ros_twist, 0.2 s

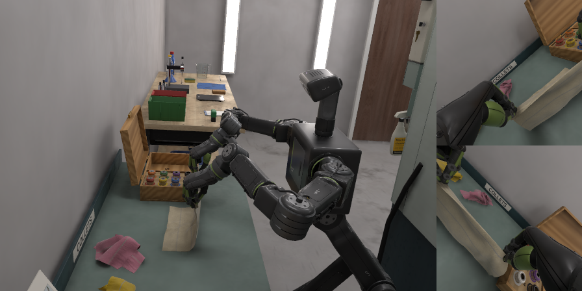R 450 -82 162, 8 1 -100, 97 21 8, 0, tips 15 43 125, 24 51 126, 5 45 124, -10 43 56, -22 42 51. L 466 163 175, 7 -6 -100, -98 16 -8, 0, tips 15 -42 124, 23 -45 124, 6 -46 125, -10 -43 56, -22 -42 51. Base. Camera 484 1286 792, -7 -93 -35, -100 5 7

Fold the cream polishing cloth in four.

right_twist: {linear: {x: -0.081, y: -0.004, z: -0.088}, angular: {x: 0.00, y: 0.00, z: 0.00}}
right_gripper: {position: 0.000}
right_thumb: {thumb_x: 0.000, thumb_y: 0.000, thumb_z: 0.000}
right_index: {index_x: 0.000, index_y: 0.000, index_z: 0.000}
right_middle: {middle_x: 0.000, middle_y: 0.000, middle_z: 0.000}
right_ring: {ring_x: 0.000, ring_y: 0.000, ring_z: 0.000}
right_little: {little_x: 0.000, little_y: 0.000, little_z: 0.000}
left_twist: {linear: {x: -0.080, y: 0.002, z: -0.084}, angular: {x: 0.00, y: 0.00, z: 0.00}}
left_gripper: {position: 0.000}
left_thumb: {thumb_x: 0.000, thumb_y: 0.000, thumb_z: 0.000}
left_index: {index_x: 0.000, index_y: 0.000, index_z: 0.000}
left_middle: {middle_x: 0.000, middle_y: 0.000, middle_z: 0.000}
left_ring: {ring_x: 0.000, ring_y: 0.000, ring_z: 0.000}
left_little: {little_x: 0.000, little_y: 0.000, little_z: 0.000}
cmd_vel: {linear: {x: 0.000, y: 0.000}, angular: {z: 0.00}}
